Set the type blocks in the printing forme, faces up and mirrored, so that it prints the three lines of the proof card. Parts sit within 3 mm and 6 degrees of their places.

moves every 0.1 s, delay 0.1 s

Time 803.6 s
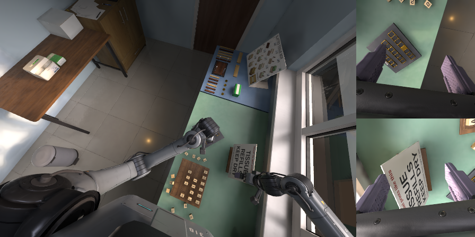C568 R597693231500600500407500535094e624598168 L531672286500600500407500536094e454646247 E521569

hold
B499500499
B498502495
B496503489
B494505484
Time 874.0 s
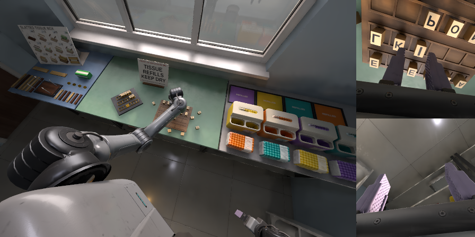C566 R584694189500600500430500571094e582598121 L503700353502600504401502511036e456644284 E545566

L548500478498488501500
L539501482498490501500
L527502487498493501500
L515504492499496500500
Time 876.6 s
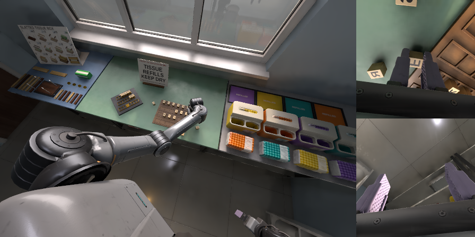C566 R584694189500600500430500571094e582598121 L526707342500600501401500489023e474637279 E545566

L500478501
L498483501
L491487505500502499500e481506509
L481490512502506498500
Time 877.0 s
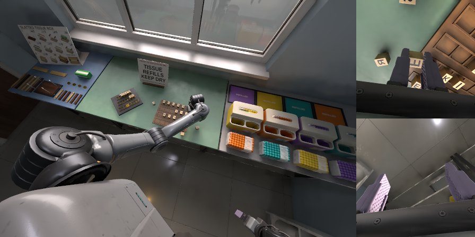C566 R584694189500600500430500571094e582598121 L524699343501600501400501491023e469639284 E545566

L465495519503510497500
L455498524504512497500
L448500527505513498500
L444500528505514500500
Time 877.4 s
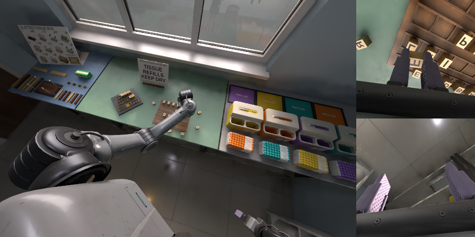C566 R584694189500600500430500571094e582598121 L506698353505600506400505508023e455645283 E545566

L441500528505515501500
L440499527505515502500
L440499525504514503500
L439500524503514503500
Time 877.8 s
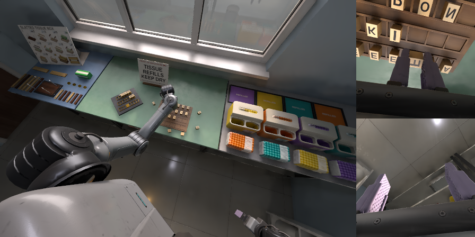C566 R584694189500600500430500571094e582598121 L476697367505599512406500534023e444648280 E545566

L439500522502514503500
L439500520502513504500
L439500519501513505500
L438500518500514505500
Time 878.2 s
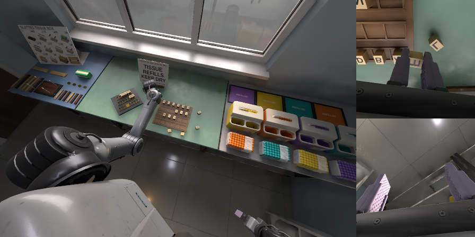C566 R584694189500600500430500571094e582598121 L448697376502599513415494553023e438648281 E545566

L437500517499514504500
L436501515498514504500
L437501513497515503500
L438500512496515502500
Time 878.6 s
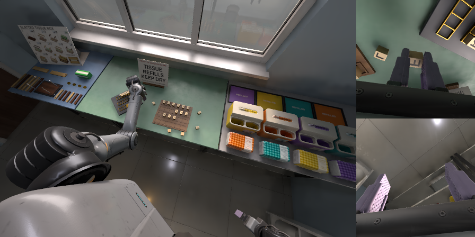C566 R584694189500600500430500571094e582598121 L423698382500600510428493569023e432646287 E545566

L441500511495514502500
L446500509495513501500
L457501506496511500500
L469502504497508500500
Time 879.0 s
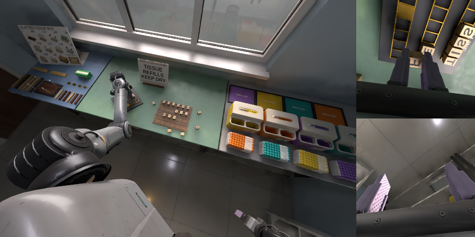C566 R584694189500600500430500571094e582598121 L398698386500600502445499583023e424641297 E545566

L482504501498504500500
L492505500499502500500
L498504500
hold
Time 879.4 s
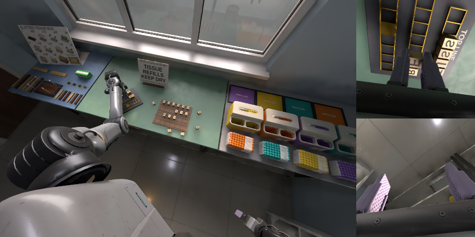C566 R584694189500600500430500571094e582598121 L395700386500600500447500585023e421639300 E545566

hold
L500509500
L500518500
L501517500
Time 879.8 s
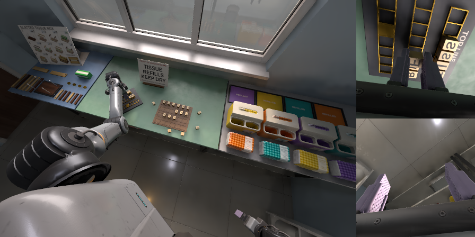C566 R584694189500600500430500571094e582598121 L395705386500600500447500585023e421639300 E545566

L501512501
L500506500
hold
hold
